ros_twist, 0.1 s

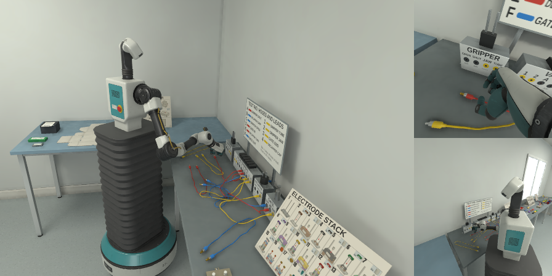R 424 -380 46, 29 31 -91, 75 -66 1, 12, tips 18 28 107, 18 66 108, 7 44 74, -10 40 66, -22 39 59. Base. Camera -969 -1389 846, 73 58 -37, 63 -77 4

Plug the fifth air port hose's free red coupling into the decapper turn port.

twist: {linear: {x: 0.011, y: 0.015, z: -0.028}, angular: {x: 0.03, y: 0.03, z: 0.05}}
gripper: {position: 0.012}
thumb: {thumb_x: 0.000, thumb_y: 0.000, thumb_z: 0.000}
index: {index_x: 0.000, index_y: 0.000, index_z: 0.000}
middle: {middle_x: 0.000, middle_y: 0.000, middle_z: 0.000}
ring: {ring_x: 0.000, ring_y: 0.000, ring_z: 0.000}
little: {little_x: 0.000, little_y: 0.000, little_z: 0.000}
cmd_vel: {linear: {x: 0.000, y: 0.000}, angular: {z: 0.00}}
